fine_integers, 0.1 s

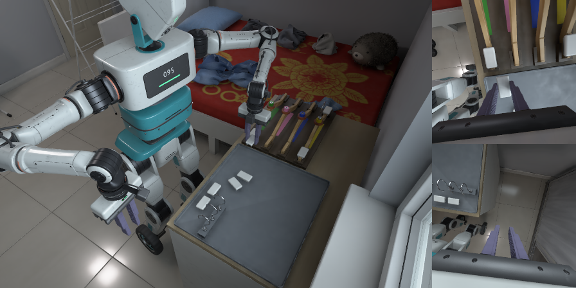R 398 -404 1028, 0 0 -100, 17 -99 0, 26. L 359 239 871, 1 0 -100, 99 15 0, 33. Base. Camera 871 -559 1772, -48 53 -70, 75 66 -2
39819,-40372,102820,-31266,-2691,26,2609,35863,23923,87075,20414,23791,0,3269,0,0,0

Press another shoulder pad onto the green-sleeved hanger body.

39817,-40361,102829,-31278,-2693,30,2609,36628,28984,88775,20434,23834,49,0,-10,9,4
